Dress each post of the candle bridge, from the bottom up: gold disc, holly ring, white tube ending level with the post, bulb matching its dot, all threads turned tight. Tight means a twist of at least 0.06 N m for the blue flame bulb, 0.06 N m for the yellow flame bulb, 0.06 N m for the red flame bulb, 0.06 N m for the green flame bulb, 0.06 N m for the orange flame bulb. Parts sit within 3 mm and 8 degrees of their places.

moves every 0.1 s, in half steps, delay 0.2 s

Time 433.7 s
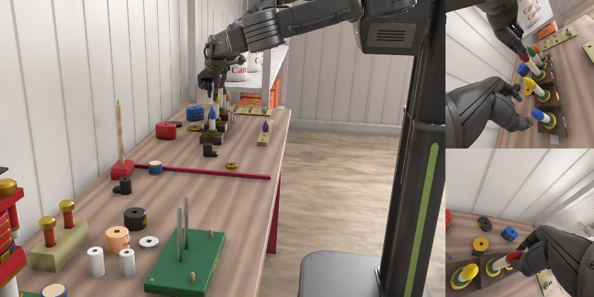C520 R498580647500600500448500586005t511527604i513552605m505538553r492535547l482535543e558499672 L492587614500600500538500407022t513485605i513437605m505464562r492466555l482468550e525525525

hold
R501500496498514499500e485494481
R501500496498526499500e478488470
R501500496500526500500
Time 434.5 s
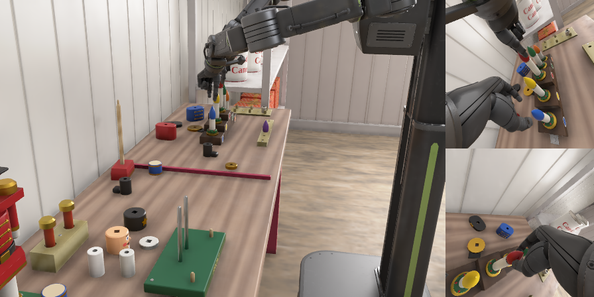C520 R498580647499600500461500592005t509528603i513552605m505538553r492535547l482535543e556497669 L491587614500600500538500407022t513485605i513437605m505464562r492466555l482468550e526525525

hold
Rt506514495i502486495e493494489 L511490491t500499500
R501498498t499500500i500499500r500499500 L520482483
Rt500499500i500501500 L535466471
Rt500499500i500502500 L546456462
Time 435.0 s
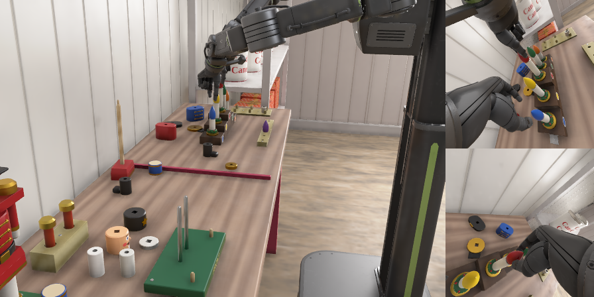C520 R498580647500600500461500592006t509527604i513552605m505538553r492536547l482535543e555496668 L493586614500600500538500407022t513484605i513437605m505464562r492466555l482468550e525524523

Rt501499500i500502500 L554448457
R504496499t501498500i500502500 L556450457
R513488506500498500500t503492500i500506500m500499503r500500502l500500502e505482504 L548456463
R524480518500494500500t503493500m500500505r500499503l500499503e517470518 L536468472
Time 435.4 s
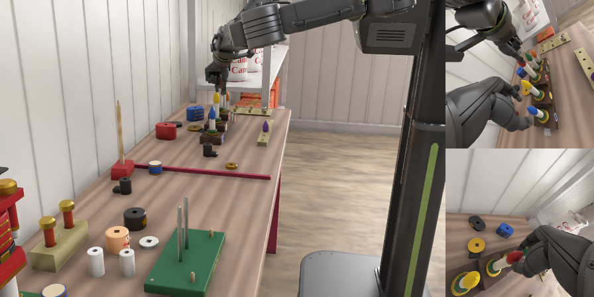C520 R498580647500600500461500592009t509525604i513555605m505538553r492535547l482535543e555495668 L500579608499600501538501407021t513484605i513437605m505464562r492466555l482468550e525521514

R546476538500484500500t503495501i500503500m500500505r500499506l500499505e537464541 L525480483
R568482558500474500500m500500505l500499504
R580488570500466500500m500499504
R587496575501460498500m500499504r500500502e601496596
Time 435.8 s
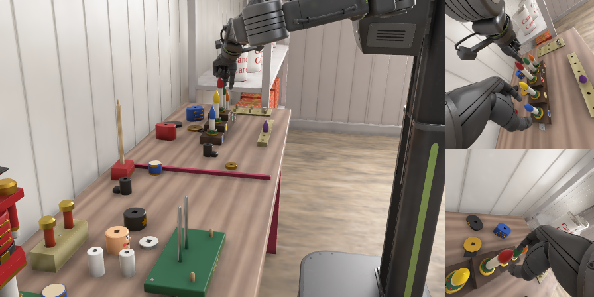C520 R502577650499600500456500590018t512518604i513560605m505537558r492534552l482534547e558492671 L505575604500600501538501407021t513484605i513437605m505464562r492466555l482468550e525519509

R588498573501458498500m500500502r500500502l500500501e619516600
R587500570501456498500e635534596
R587502570500458500500m500500501l501499502e652548589
R583502567500462500500e659554575
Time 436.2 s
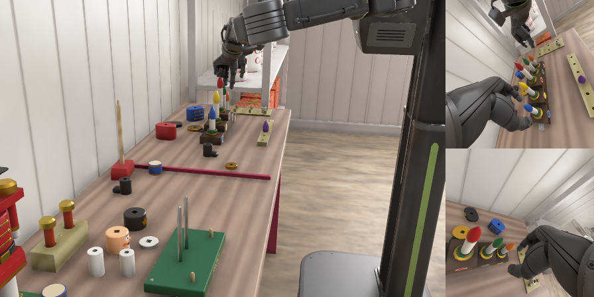C520 R518577664500600500435500576018t512518605i513560605m505537562r492534555l482533549e579491690 L505574604500600500538500407021t513484605i513437605m505464562r492466555l482468550e525519509

R572500557500470500500e642550554
R555500545500478500500e610540531
R534500526e568524518
R515500511500494500500e530512505
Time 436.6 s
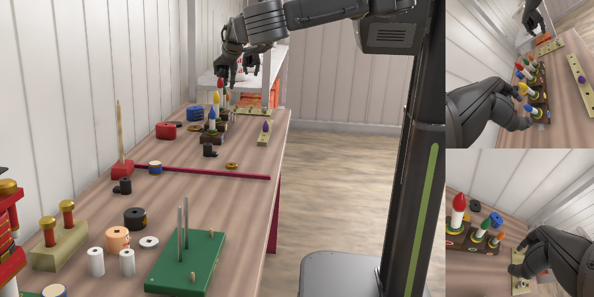C520 R529577674500600500422500562018t512518605i513560605m506536562r492534555l482532550e602499701 L505574604500600500538500407021t513484605i513437605m505464562r492466555l482468550e525519509

hold
hold
hold
hold
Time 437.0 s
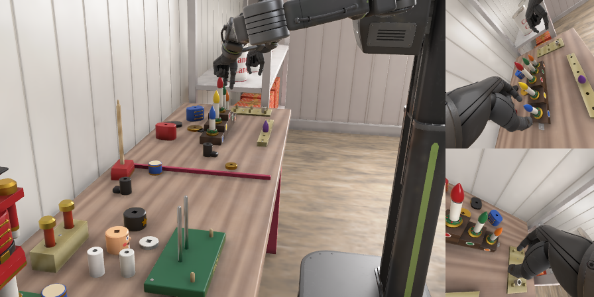C520 R531577676500600500420500560018t512518605i513560605m506536562r492534555l482532550e607501702 L505575604500600500538500407021t513484605i513437605m505464562r492466555l482468550e525519509

hold
hold
hold
hold
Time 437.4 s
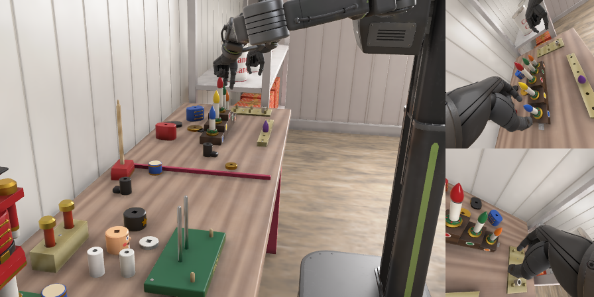C520 R531577676500600500420500560018t512518605i513560605m506536562r492534555l482532550e607501702 L505574604500600500538500407021t513484605i513437605m505464562r492466555l482468550e525519509

hold
hold
hold
hold
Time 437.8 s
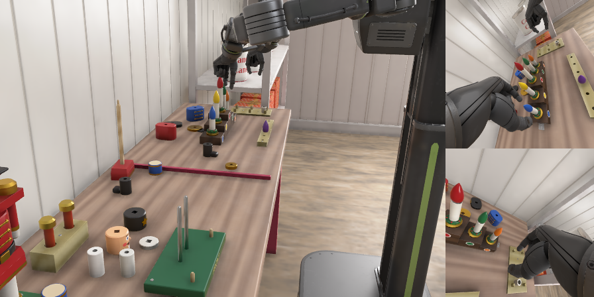C520 R531577676500600500420500560018t512518605i513560605m506536562r492534555l482532550e607501702 L505575604500600500538500407021t513484605i513437605m505464562r492466555l482468550e525519509

done
